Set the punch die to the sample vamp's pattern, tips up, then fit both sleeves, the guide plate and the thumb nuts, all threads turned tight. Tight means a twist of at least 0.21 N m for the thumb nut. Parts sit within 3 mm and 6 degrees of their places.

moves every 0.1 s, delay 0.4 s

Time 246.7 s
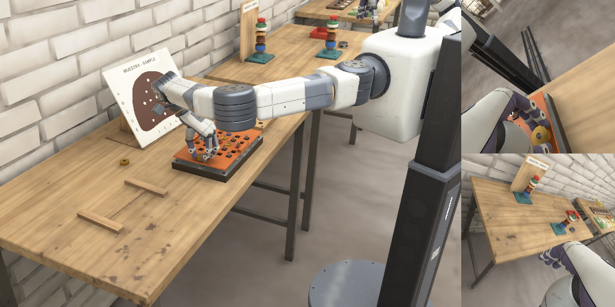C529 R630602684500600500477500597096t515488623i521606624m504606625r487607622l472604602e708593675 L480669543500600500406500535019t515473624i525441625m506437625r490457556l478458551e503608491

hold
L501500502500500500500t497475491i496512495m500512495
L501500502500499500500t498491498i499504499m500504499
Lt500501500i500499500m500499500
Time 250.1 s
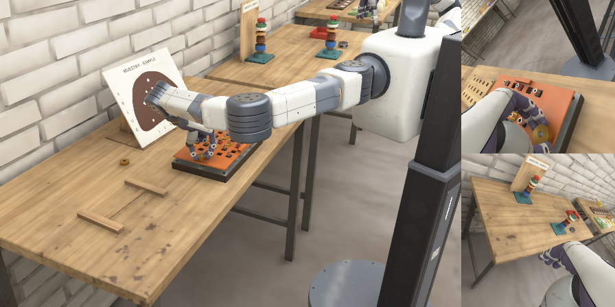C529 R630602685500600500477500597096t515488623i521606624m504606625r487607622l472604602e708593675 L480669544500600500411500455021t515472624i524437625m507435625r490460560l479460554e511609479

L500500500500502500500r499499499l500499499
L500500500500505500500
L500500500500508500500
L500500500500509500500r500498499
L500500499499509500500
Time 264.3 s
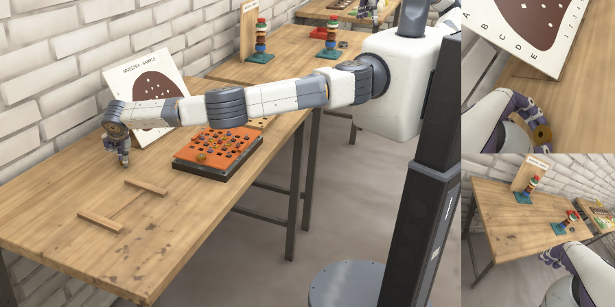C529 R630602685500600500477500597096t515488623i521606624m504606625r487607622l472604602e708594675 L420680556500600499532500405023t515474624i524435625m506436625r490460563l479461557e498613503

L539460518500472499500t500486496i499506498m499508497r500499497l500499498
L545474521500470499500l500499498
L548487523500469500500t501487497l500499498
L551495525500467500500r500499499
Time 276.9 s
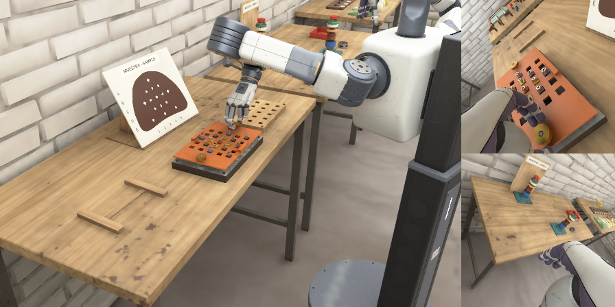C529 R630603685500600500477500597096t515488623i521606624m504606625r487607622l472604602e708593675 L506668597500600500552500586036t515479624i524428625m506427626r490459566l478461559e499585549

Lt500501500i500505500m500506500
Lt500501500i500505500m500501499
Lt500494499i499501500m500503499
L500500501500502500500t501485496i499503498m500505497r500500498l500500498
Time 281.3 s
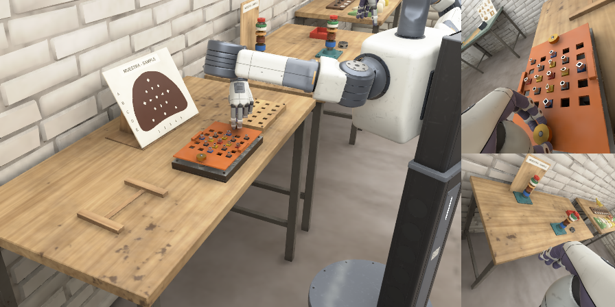C529 R630602685500600500477500597096t515488623i521606624m504606625r487607622l472604602e708594675 L507669597501600500493500600022t516473624i523436625m506436625r489457556l478458551e496598547

L500500500500478500500t500504500i500495500m500496500
L500500500500462500500t500505500i500493500m500493500r500501502l500501501e498502491
L500500500501449500500t500503500i500495500r500502506l501502505
L500500500501440500500r500501504l500501504
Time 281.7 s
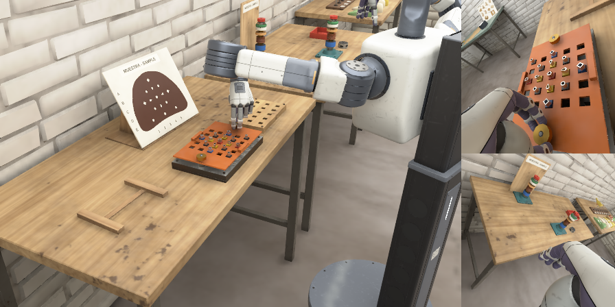C529 R630602685500600500477500597096t515488623i521606624m504606625r487607622l472604602e708594675 L507669597500600500491500600023t516474624i524435625m506435626r489457556l478458551e496597547

L500500500500436500500r500501507l501502504e495506463
L499500499500436500500l501501504
L499500500500435500500r500501505e498503452
L500500500501435500500l501501502
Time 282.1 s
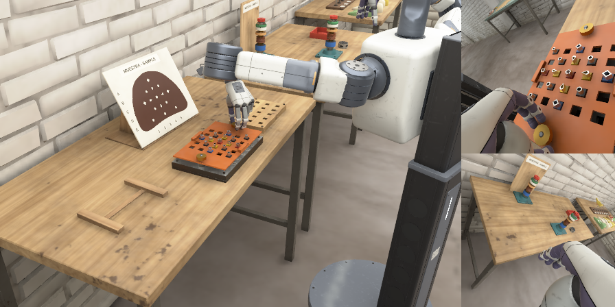C529 R630603685500600500477500597096t515488623i521606624m504606625r487607622l472604602e708594675 L507669597500600500450500586035t516479624i524429625m506429626r490458558l478459552e496599544

L500500500501435500500l500500502e505502442
L500500500501435500500
L500500500501435500500e513498442
L500499500501440500500
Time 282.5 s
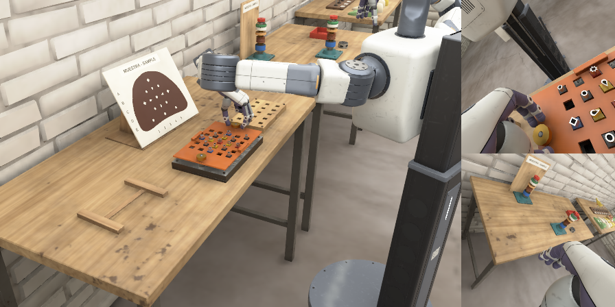C529 R630602685500600500477500597096t515488623i521606624m504606625r487607622l472604602e708593675 L507669597500600499402500519036t515479624i524428625m506428626r490460564l479461558e494601529

L501499500502448500500
L501499501501453500500
L501499501501457500500
L501499501501460500500
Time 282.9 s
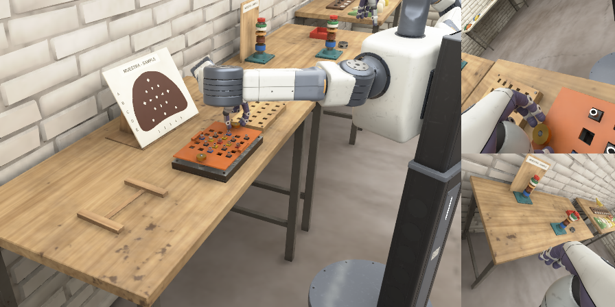C529 R630603685500600500477500597096t515488623i521606624m504606625r487607622l472604602e708593675 L506669597500600498422499437036t515479624i524428625m506428626r490460566l478461560e497602507

L501500500500461500500e504508489
L500500500500460500500
L499500500500458500500
L499499501500456501500
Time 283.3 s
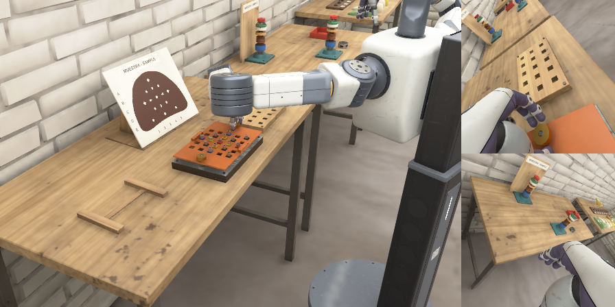C529 R630602685500600500477500597096t515488623i521606624m504606625r487607622l472604602e708593675 L506669597500600499476499403036t515479624i524428625m506428626r490460566l478461560e501602495

L499500501500453500500
L499500501500447500500
L499500501500442500500
L499500501500438501500
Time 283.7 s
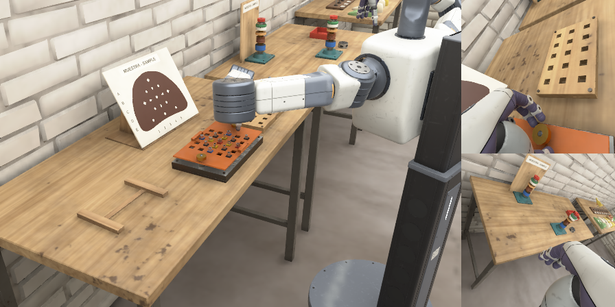C529 R630602685500600500477500597096t515488623i521606624m504606625r487607622l472604602e708594675 L507669597501600500529499404036t515479624i524428625m506428626r490460566l478461560e502604493

L500500500500435501500
L500500500499435500500e493502570
L501501500499435500500e498493565
L501501500498436499500e504477560
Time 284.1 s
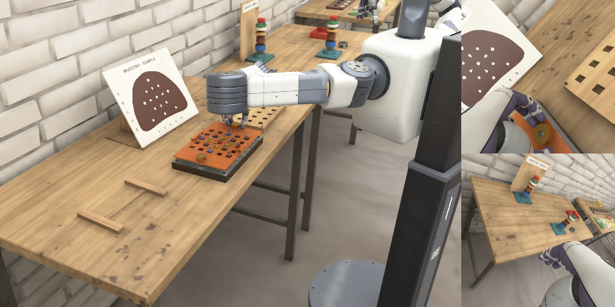C529 R630602684500600500477500597096t515488623i521606624m504606625r487607622l472604602e708594675 L506669597501600500582499443036t515479624i524428625m506428626r490460566l478461560e497603505

L501500499498442500500e508470550
L500498500499455500500e508471533
L500499500499468500500e507478522
L500500500499475499500e512465522
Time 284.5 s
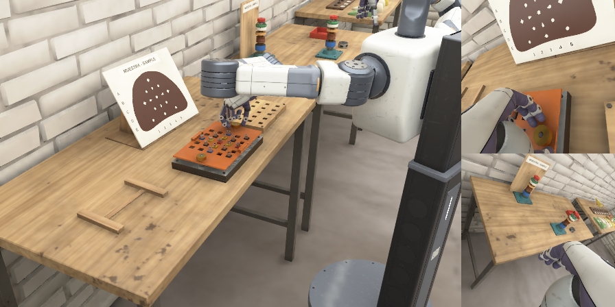C529 R630602685500600500477500597096t515488623i521606624m504606625r487607622l472604602e708593675 L506669597500600501597499524036t515479624i524428625m506428626r490460566l478461560e494603530

L500500500500483499500e513464519
hold
hold
L500500499
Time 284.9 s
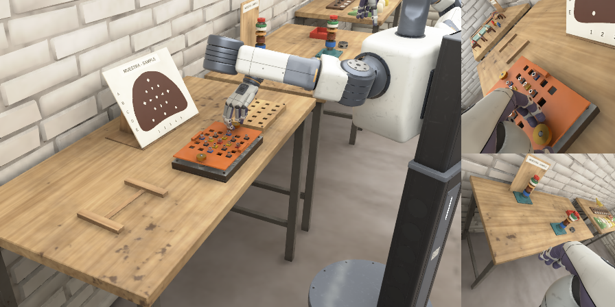C529 R630603685500600500477500597096t515488623i521606624m504606625r487607622l472604602e708593675 L506669597500600500564500577036t515479624i524428625m506428626r490460566l478461560e497593545

hold
hold
L500500500500501500500t500496500i500503500m501504500
L500500500500502500500t500495500i500504500m501505500
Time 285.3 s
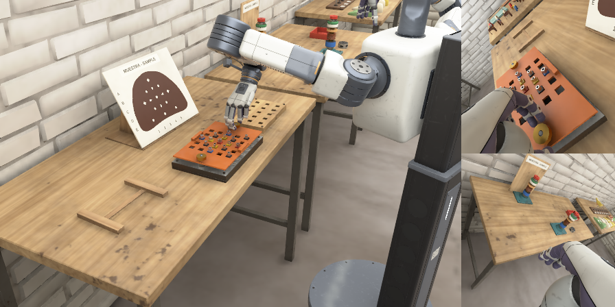C529 R631603685500600500477500597096t515488623i521606624m504606625r487607622l472604602e708593675 L507669597500600500552500585036t515479624i524428625m506428626r490460566l478461560e500584549

Lt500495500i500504500m500505500
Lt499496500i500504500m500506500
Lt499500500i500504500m500506500
Li500504500m500506500
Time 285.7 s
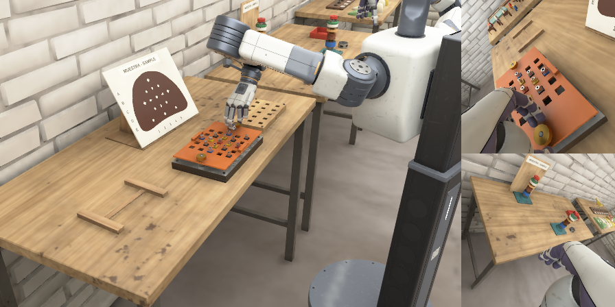C529 R630602685500600500477500597096t515488623i521606624m504606625r487607622l472604602e708593675 L506669597500600500552500585035t515479624i524428625m506428626r490460566l478461560e500584549

Li500504500m500501499
L500500501500502500500i500505500
L500500501500513500500t501491498i499502499m500505498l501500499
L500500501500526500500t501484496i499505498m499509497r500500497l501500497
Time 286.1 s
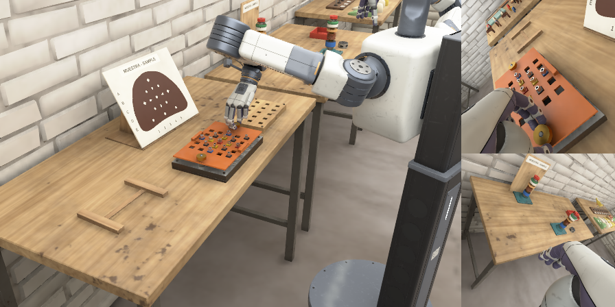C529 R630602685500600500477500597096t515488623i521606624m504606625r487607622l472604602e708593675 L506669596500600500554500584026t515475625i524434625m507435626r490460566l478461560e500584549

L500500500500543500500t501483496i499506498m499510497
L500500500500554500500t500486497e494502469
L500500500500561500500r500500497l501499497e490514453
L500500501501564500500t500485496i499507498e489525437
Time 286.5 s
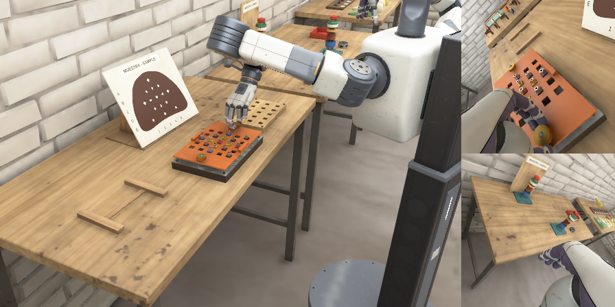C529 R630602685500600500477500597096t515488623i521606624m504606625r487607622l472604602e708593675 L506669596500600500558500581025t515476624i524436626m507435625r490460566l478461560e500583548

L500500501501565500500t500483495i498508497m500510496r500500497e493534427
L500500500501564501500t500481494i498509497m500511495r500499497l500500498
L501500500500562501500l500500498
L501500500500559501500t499481494m500511496r500499497l500500498
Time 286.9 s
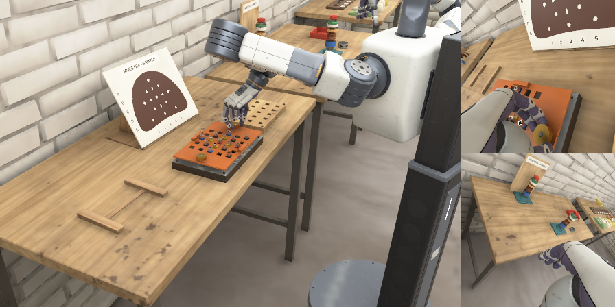C529 R631603685500600500477500597096t515488623i521606624m504606625r487607622l472604602e708593675 L506669597501600499596499529022t516473624i524436625m506437626r490460563l479461556e497585537

L501500500501554500500l500499498
L500500500501548500500
L500500500500544499500r500499499e509502477
L500500500500541499500
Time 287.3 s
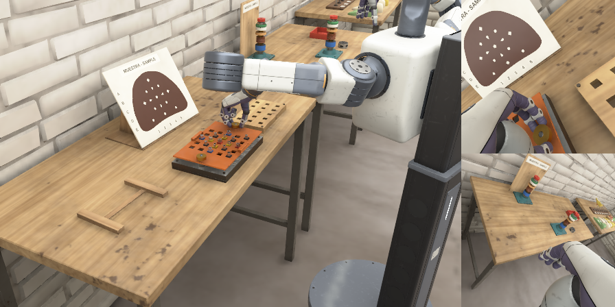C529 R630602684500600500477500597096t515488623i521606624m504606625r487607622l472604602e708593675 L506669597501600499585499448021t516473624i523436625m505437625r490459559l479460553e497595510

L500500500500538499500
L500500500501538500500t499482495r500499499l500499499e500508498
L500500500501538500500e497513504
L500500500500541500500e494514510
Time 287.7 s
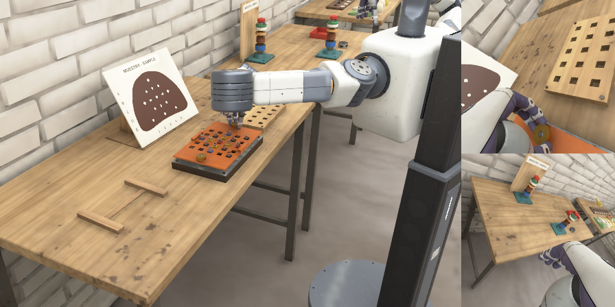C529 R630602684500600500477500597096t515488623i521606624m504606625r487607622l472604602e708593675 L507669597500600499535499406021t516473624i523436625m505436626r490459557l478459552e502599495

L500500500500543500500
L500500500500547500500
L500500500500554500500
L500501500500561500500t498482494r500499500
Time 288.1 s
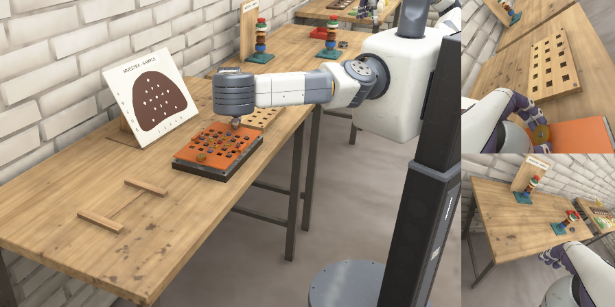C529 R630602685500600500477500597096t515488623i521606624m504606625r487607622l472604602e708593675 L507669597500600500485500401021t516473624i523436625m505437626r490458556l478458551e502601494

L500501500500565500500e487500557
L500500500500566500500
L500500500499566500500e494496561
L500500500499566501500
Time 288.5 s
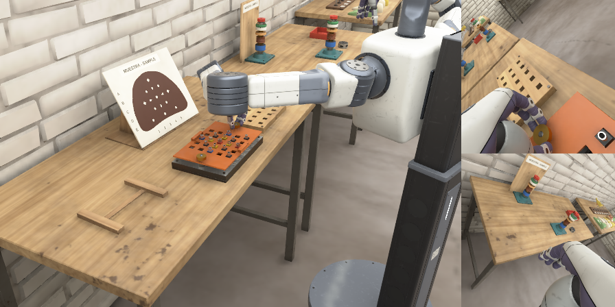C529 R630602685500600500477500597096t515488623i521606624m504606625r487607622l472604602e708593675 L507669597500600500431500428021t516473624i523436625m505437626r490458556l478458551e498604503

L500500500499566501500e502493552
L500500500499565501500
L500500500499565501500e505492538
L500500500499561501500t497481494m501509496
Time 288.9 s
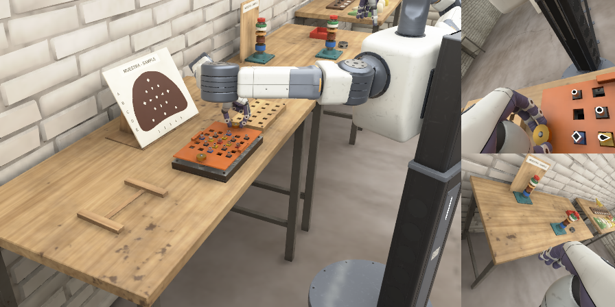C529 R630602685500600500477500597096t515488623i521606624m504606625r487607622l472604602e708593675 L507669597501600501400501505021t515473624i523436625m505437626r490457556l478458551e494604524

L500500500500554501500e505484522
L500500500500542501500e505481515
L500499500500525502500
hold
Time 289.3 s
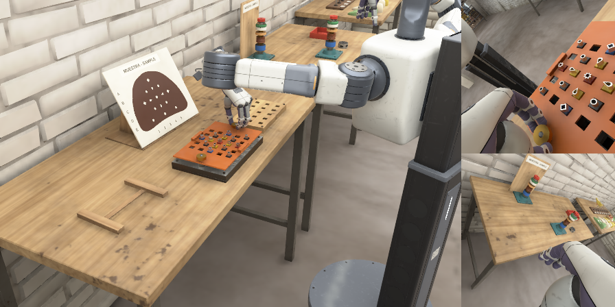C529 R630602685500600500477500597096t515488623i521606624m504606625r487607622l472604602e708594675 L507669597501600500438500578021t515473624i523436625m505438626r490457556l478458551e495602541

hold
L500500500500499501500t500483496i499508498m499509497
L500500500500496501500t500492499i500504499m500504499
L500500500500486500500t500501500i500499500m500499500
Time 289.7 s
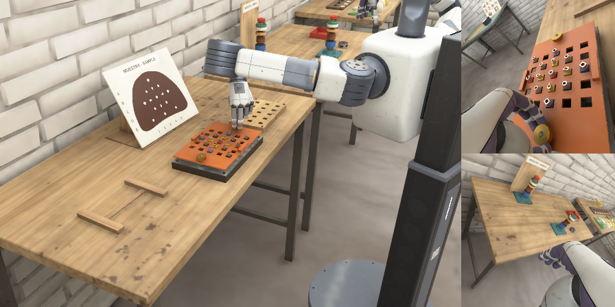C529 R630603685500600500477500597096t515488623i521606624m504606625r487607622l472604602e708593675 L507669596501600500491500600022t514473624i524436625m507437625r490457556l478458551e496597547

L500500500500473500500t500503500i500497500m500498500
L500500500500458500500t500504500i499495500m500496500e497505488
L500500500500446501500t501505500i499493500m500491499r500501502l500501501
L499500500500438501500t502505500i500495500r500500504l501502505e495506471
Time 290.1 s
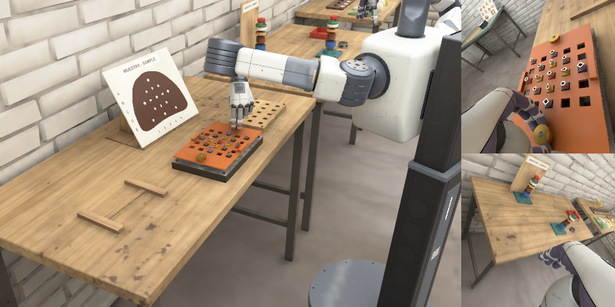C529 R630602685500600500477500597096t515488623i521606624m504606625r487607622l472604602e708593675 L507669596500600500491500600022t513474624i524436625m506437626r490457556l478458551e496596547

L499500500501436500500t502501500m500495499r500502504l500502504
L500500500501435500500i500499500m500499500r500502506l501502504e497503453
L500500500501435500500r500502505l500501504
L500500500500435500500r500501505e502502445
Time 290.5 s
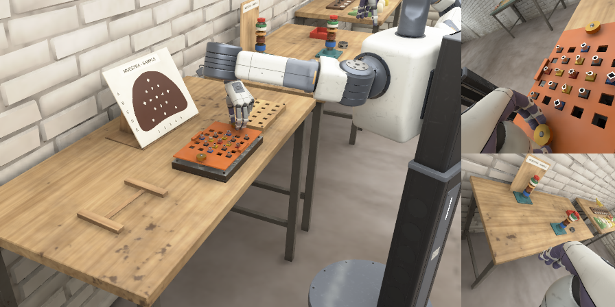C529 R630602685500600500477500597096t515488623i521606624m504606625r487607622l472604602e708593675 L507669597500600500444500583031t513478624i524431625m507432626r490457556l478458551e495599543

L500499500501435500500r500500502l500499503
L500500499501435500500r500500502l501500502e510499442
L500500499501437500500
L500499500501443500500
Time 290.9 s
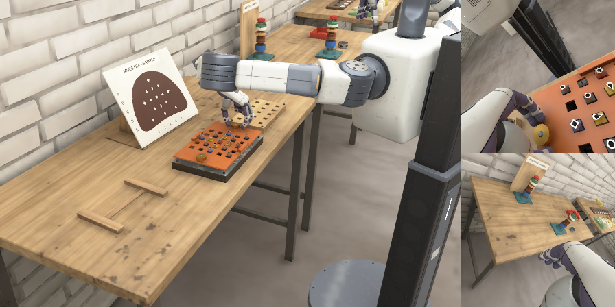C529 R630603685500600500477500597096t515488623i521606624m504606625r487607622l472604602e708594675 L507669597499600499401499512036t515479624i524428625m507427625r490460563l479461556e494601527

L501499501501451500500
L501500501501456500500
L501500501501458500500
L500500500501459500500
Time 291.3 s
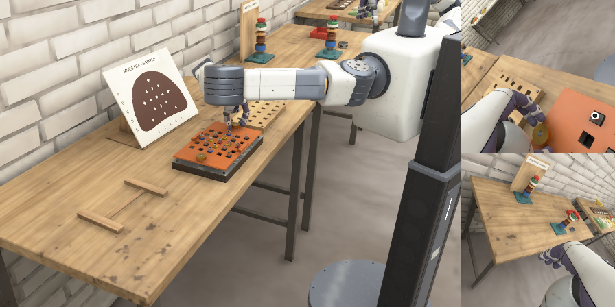C529 R630603684500600500477500597096t515488623i521606624m504606625r487607622l472604602e708593675 L506669597500600499426499433036t515479624i523428625m507427625r490460566l479461559e497601506

L501500500500461500500e503509491
L500500500500460500500
L499500500500457500500
L498499501501456501500
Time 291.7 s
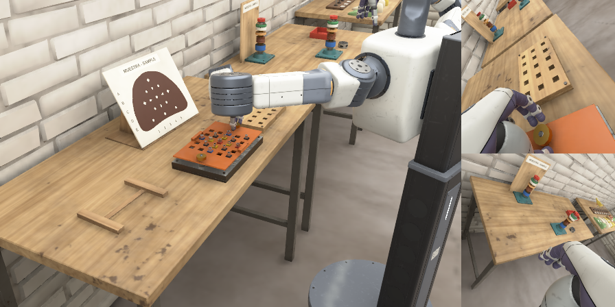C529 R630602685500600500477500597096t515488623i521606624m504606625r487607622l472604602e708593675 L506669597500600499479499402036t515479624i523428625m507427625r490460566l479461560e501602495

L499499501500452501500
L500500501500447500500
L500500501500441500500e483495558
L499500501500437500500
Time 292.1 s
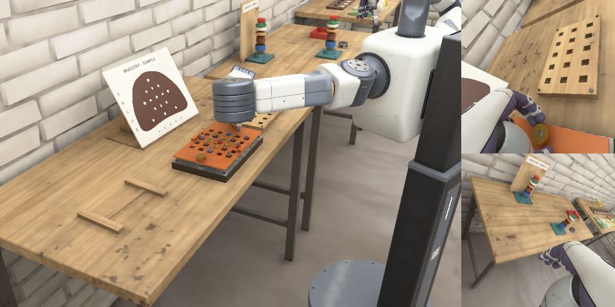C529 R630602685500600500477500597096t515488623i521606624m504606625r487607622l472604602e708593675 L507669596501600499532499405036t515479624i523428625m507427625r490460566l479461560e502604493

L499500500499435501500e488495572
L500500500499435500500
L501500500498436500500e500488565
L501501499498436499500e506474560
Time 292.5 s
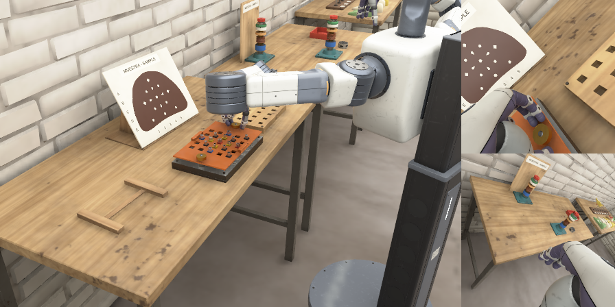C529 R630602684500600500477500597096t515488623i521606624m504606625r487607622l472604602e708593675 L507669597501600500584499446036t515479624i523428625m507427625r490460566l479461560e497604506

L500499500498444500500e508467546
L500499500499459500500e508473530
L500499500499472500500
L501500500499479499500e509475518
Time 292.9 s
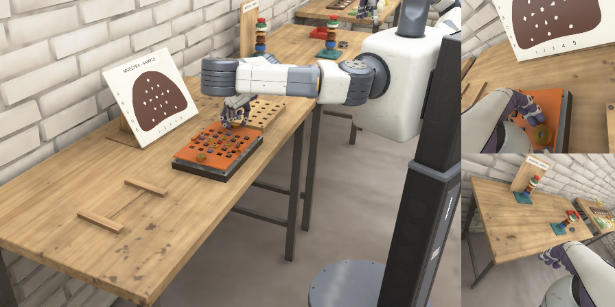C529 R630602685500600500477500597096t515488623i521606624m504606625r487607622l472604602e708593675 L506669597501600501596499528036t515479624i523428625m507427625r490460566l479461560e494602531

L500500499500484500500e513465518
L499499500500491500500
L500499500500496500500
L500500500
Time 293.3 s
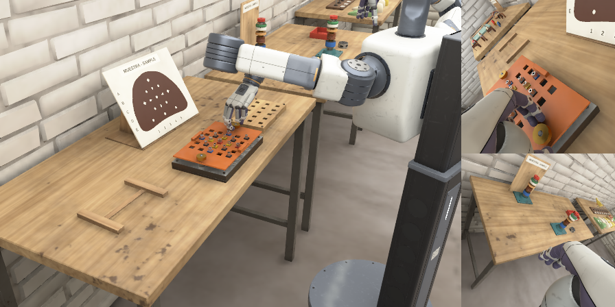C529 R630603685500600500477500597096t515488623i521606624m504606625r487607622l472604602e708593675 L506669597500600500564500577036t515479624i523428625m507427625r490460566l479461560e497593545

hold
hold
hold
L500500500500502500500t500495500i500504500m500505500
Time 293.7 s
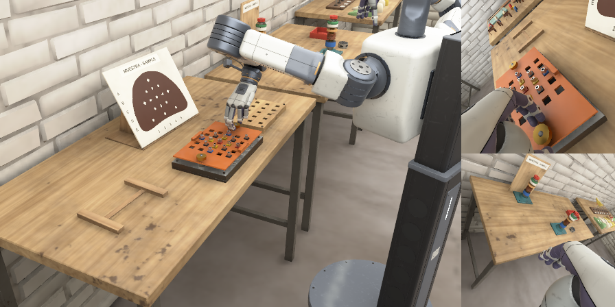C529 R631603685500600500477500597096t515488623i521606624m504606625r487607622l472604602e708593675 L507669597500600500552500585036t515479624i523428625m507427625r490460566l479461560e500584549

hold
L500500499500502500500i500504500m500505500
L500500500t500496500i500504500m500505500
Lt500501500i500504500m500505500
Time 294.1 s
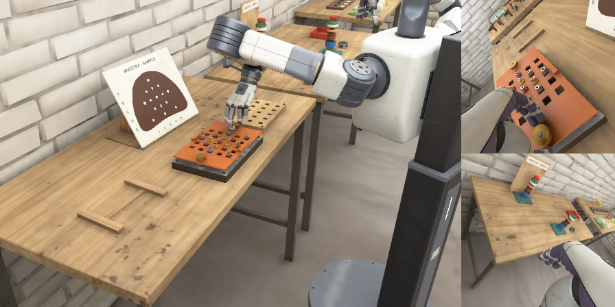C529 R630602685500600500477500597096t515488623i521606624m504606625r487607622l472604602e708593675 L506669597500600500552500586036t515479624i523428625m507427625r490460566l479461560e500584549

Li500504500m500505500
Li500502500m499500500
L500500500500502500500t501492498i500502499m499503498r500500499l500500499
L500500501500512500500t501484496i499505498m499506497r500500497l500500498e501494498
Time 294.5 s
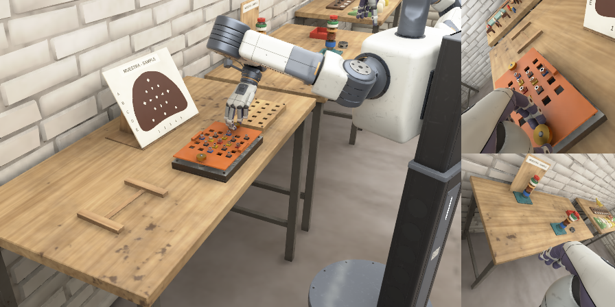C529 R630602685500600500477500597096t515488623i521606624m504606625r487607622l472604602e708593675 L506669596500600500554500584027t515475624i523433625m507433625r490460566l479461560e500584549

L500500501500526500500t501481496i499507498m500508497l500500497
L500500500500543500500t501487497i499506499m500506498r500500497
L500500500500554500500r500500497l501499497e491507466
L500500500500561500500t500488497e487519450
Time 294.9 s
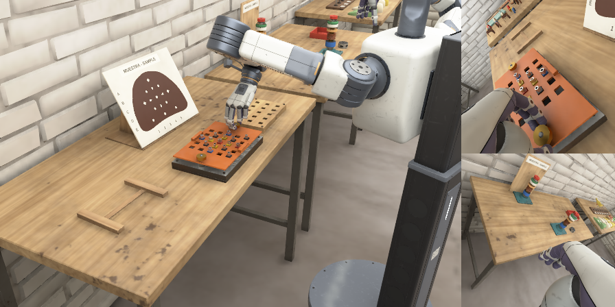C529 R630602684500600500477500597096t515488623i521606624m504606625r487607622l472604602e708593675 L506669596500600500554500584025t515475624i524435625m506435625r490460566l479461559e500584549

L500500500501564500500i499506498r500500497l501499498e487531434
L500500500501565500500t500486496i499507497m500508497r499500497l500500498e493532425
L500500500500564500500t500484496i499508498l500500498
L500500500500562501500t501482495i499509498m500509497r500499497l500500498
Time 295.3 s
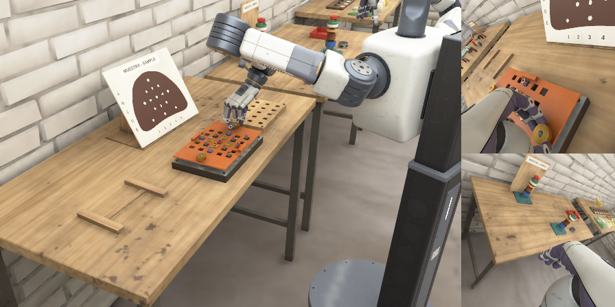C529 R631603685500600500477500597096t515488623i521606624m504606625r487607622l472604602e708593675 L506669597500600500588500548022t516473624i523435625m506435625r491460562l479461556e499582543

L500500501501559501500r500499498l500499498
L500500501501554500500t500482495i499509497r500499498
L500500500501548500500r500499499e513506465
L500500500500544500500
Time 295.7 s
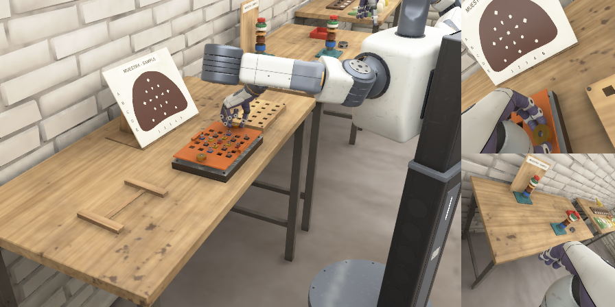C529 R630602684500600500477500597096t515488623i521606624m504606625r487607622l472604602e708593675 L506669597501600499594499466022t515472624i523435625m506436625r490460559l479460553e496593517

L500500500500541500500r500499499l500499499
L500500500500539500500t501485496i499507498m500508497r499499499e502507493
L500500501501538500500t501487496i499506498m500507497e499512499
L500500501501538500500t501488497i499505499r499499499e497514504
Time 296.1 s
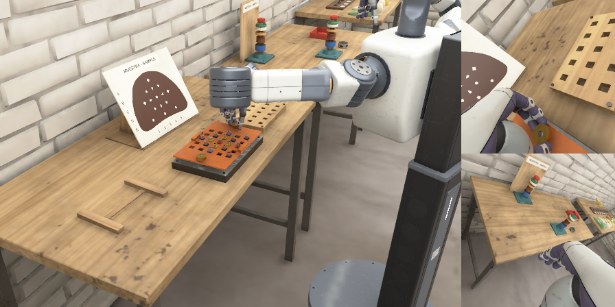C529 R630602684500600500477500597096t515488623i521606624m504606625r487607622l472604602e708593675 L507669597500600499548499412021t515472624i524436625m506435625r490459557l479459552e501598497

L500500500500541500500m500506498e494515511
L500500500500544500500r500499500e492518516
L500500500500547500500t500485496i499507498m500507498
L501500500500554500500t500483495i499508497m500508497
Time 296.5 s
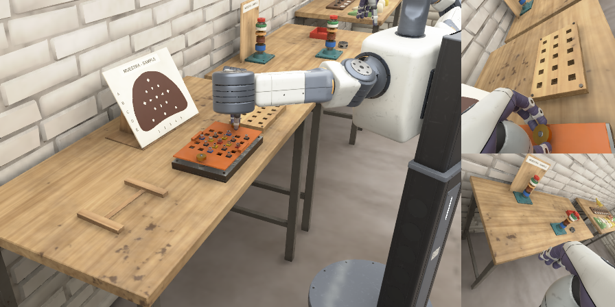C529 R630602685500600500477500597096t515488623i521606624m504606625r487607622l472604602e708593675 L507669597500600499498499400022t515473624i524436625m506436625r490458556l478458551e502600493

L501500500500561500500t500482494i498509497m500509496
L501500500500565499500t500483495
L501500500500566499500t500488497i499506499m500507498
L501500500500566500500t500485496i499507498m500507497e493499559
